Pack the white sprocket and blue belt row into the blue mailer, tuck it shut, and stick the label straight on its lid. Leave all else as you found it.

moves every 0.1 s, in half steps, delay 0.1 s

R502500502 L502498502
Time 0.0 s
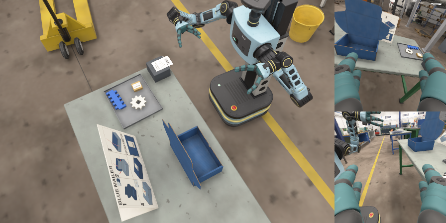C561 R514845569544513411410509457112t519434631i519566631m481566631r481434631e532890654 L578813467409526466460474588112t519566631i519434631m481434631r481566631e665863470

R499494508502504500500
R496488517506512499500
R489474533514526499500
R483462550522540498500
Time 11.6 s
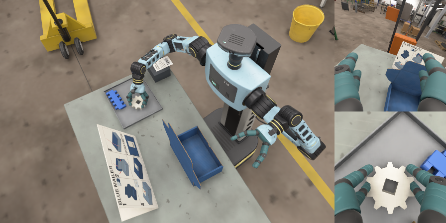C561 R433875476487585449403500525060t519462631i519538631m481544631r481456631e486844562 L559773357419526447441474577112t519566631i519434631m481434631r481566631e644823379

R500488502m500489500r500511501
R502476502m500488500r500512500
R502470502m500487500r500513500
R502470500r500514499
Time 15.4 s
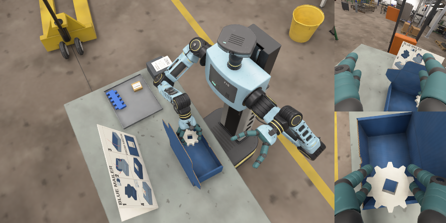C561 R511847399518586452406500466061t519461631i519539631m481542631r481457631e476842485 L559773356419526447441474577112t519566631i519434631m481434631r481566631e644823379

R528510413496508500500m500462491
R521508432496508498500r500537491
R517506448m500461491r500538491
R509502471m500461490
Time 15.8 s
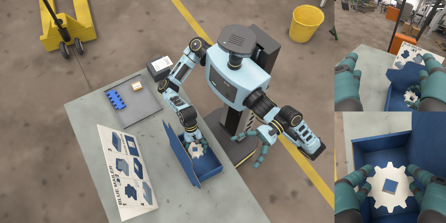C561 R515849386516585451405500470061t519461631i519539631m481542631r481457631e481839477 L559773356419526447441474577112t519566631i519434631m481434631r481566631e644823379

R503500488498502500500m500460490r500539491
Rr500539490
R500498502r500540490
Rm500459490
hold
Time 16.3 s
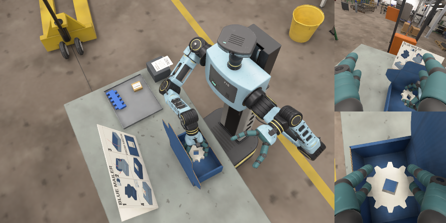C561 R516849383516585450404500471061t519461631i519539631m481542631r481458631e483838474 L559773356419526447441474577112t519566631i519434631m481434631r481566631e644823379

Rm500458489r500541490
hold
R498498504r500542489
Rm500457489
hold
Rr500543489
hold
Rr500544489
R500506504
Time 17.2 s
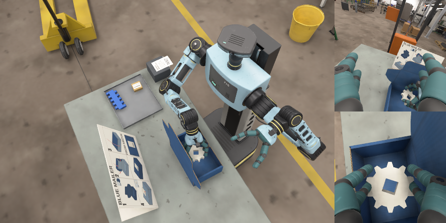C561 R516849383516585450404500471061t519461631i519539631m481542631r481458631e483839474 L559773356419526447441474577112t519566631i519434631m481434631r481566631e644823379

R500524504
R500548504
R500570504
R500582504
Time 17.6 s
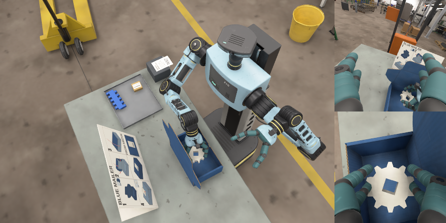C561 R516857384516585450404500471061t519461631i519539631m481542631r481458631e483842477 L559773356419526447441474577112t519566631i519434631m481434631r481566631e644823379

R498584504
R501574506
R500556504
R500538504
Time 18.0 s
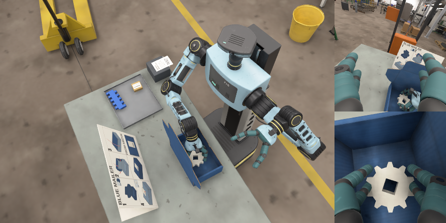C561 R516871384516585450404500471061t519461631i519539631m481542631r481458631e485848481 L559773356419526447441474577112t519566631i519434631m481434631r481566631e644823379

R500524504
R500512504t500487500i500513500m500467496r500533496
R500504502t500485500i500515500m500471498r500529498
Ri500513500m500473499r500527499
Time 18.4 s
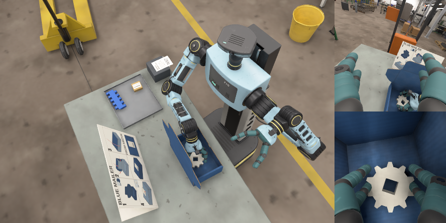C561 R516874384516585450404500471080t519451632i519547631m481543632r481457632e485849482 L559773356419526447441474577112t519566631i519434631m481434631r481566631e644823379

Rm500475499r500525499
Rt500498500m500477499r500523499
Rm500479499r500521499
Rm500481500r500519499
Rm500483500r500517499
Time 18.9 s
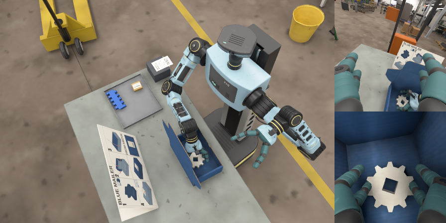C561 R516874384516585450404500471092t519446631i519553631m481543633r481457633e485849482 L559773356419526447441474577112t519566631i519434631m481434631r481566631e644823379

Rm500486500r500515500
Rm500488500r500513500
Rm500490500r500511500
Rm500492500r500509500
Rm500494499r500507499
Rm500496499r500505499
Rm500498499r500503499
Rm500499499r500501500
